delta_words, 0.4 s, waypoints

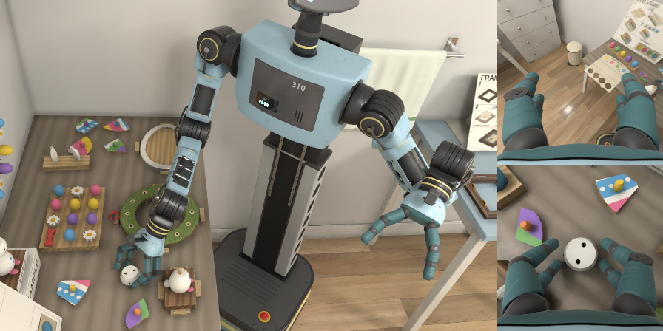R -177 1079 687, -41 80 -44, -73 0 68, 58, tips 19 -37 131, 19 37 131, -19 37 131, -19 -37 131. L 381 709 534, -47 57 -67, -82 -1 57, 112, tips 19 66 131, 19 -66 131, -19 -66 131, -19 66 131. Base. Camera 1110, 8 69 72, 99 -12 0

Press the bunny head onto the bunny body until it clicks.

R left 1 down 1 ccw 1 close 16t500509500i500492500m500492500r500509500 L right 0 tipaway 0 B500500500
